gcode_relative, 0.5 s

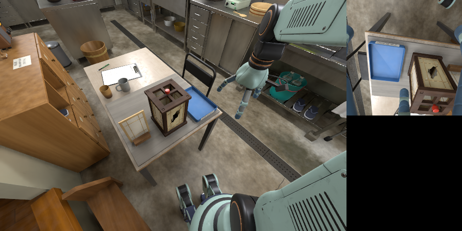R 317 -139 338, 0 0 -100, 0 100 0, 142, tips 0 -82 147, 71 41 147, -71 41 147. Base. Camera 50 191 707, 56 -15 -81, -26 -97 0

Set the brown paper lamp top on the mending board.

M100 (base) 11.2 -4.5 2.8
